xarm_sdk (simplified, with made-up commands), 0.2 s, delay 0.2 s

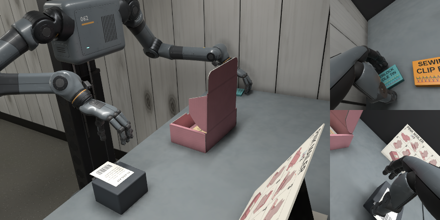R 483 -290 157, 15 5 -99, 94 30 15, 78, tips 17 -1 124, 28 94 125, 6 94 125, -17 94 121. L 488 520 18, 4 -7 -100, -97 -25 -2, 63, tips 17 -8 124, 27 -88 125, 6 -89 125, -16 -87 121. Base. Camera 1158 -808 627, -60 68 -43, 77 63 -8
right.set_servo_cartesian([483.4, -289.8, 157.5, 171.1, -0.2, 108.0])
right.set_gripper_position(691)
right.move_thumb(17.4, -0.7, 124.0)
right.move_index(27.9, 93.8, 124.9)
right.move_middle(5.6, 93.8, 124.8)
right.move_ring(-16.8, 93.5, 121.3)
left.set_servo_cartesian([488.2, 519.6, 18.3, -178.6, -4.3, -75.5])
left.set_gripper_position(560)
left.move_thumb(16.7, -8.2, 123.7)
left.move_index(27.3, -87.5, 124.8)
left.move_middle(5.6, -88.5, 124.6)
left.move_ring(-16.2, -86.7, 121.0)
base.move(0.0, 0.0, 0.0)

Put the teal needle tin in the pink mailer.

right.set_servo_cartesian([483.5, -289.8, 157.4, 171.1, -0.2, 108.0])
right.set_gripper_position(697)
right.move_thumb(17.3, -0.7, 123.9)
right.move_index(28.2, 94.0, 124.9)
right.move_middle(5.6, 94.0, 124.8)
right.move_ring(-16.9, 93.7, 121.3)
left.set_gripper_position(428)
left.move_thumb(17.2, -15.7, 123.7)
left.move_index(27.0, -80.4, 124.8)
left.move_middle(5.6, -82.7, 124.6)
left.move_ring(-16.1, -82.3, 121.0)
